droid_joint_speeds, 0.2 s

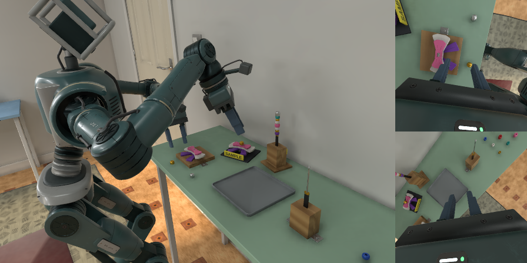R joints 102 80 -74 118 -98 101 59, 417 -404 1057, 38 -18 -91, -42 -91 0, 28. L joints 70 24 -78 120 -108 84 10, 342 -20 867, 5 -30 -95, -99 -13 -1, 50. Torso joints 329. Base. Camera 110 -996 1337, 28 87 -39, 94 -34 -8

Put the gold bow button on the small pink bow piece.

[0.00, 0.00, 0.00, 0.00, 0.00, 0.00, 0.00, 0.75, -0.17, -0.03, -0.21, 0.28, -0.23, -0.01, 0.22, 0.55, 0.000, 0.000, 0.000, 0.00]
